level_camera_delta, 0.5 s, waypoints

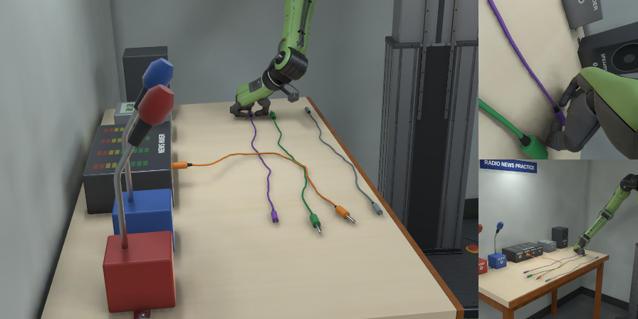R 12 561 1691, -3 81 58, -100 1 -7, 14, tips 17 27 106, 17 67 107, 6 43 74, -10 40 66. Base. Camera 1361, -1 38 93, 100 3 0

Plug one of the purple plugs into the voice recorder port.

R500500500500500500492t500505500i500492500m500500500r500501500 B500500500
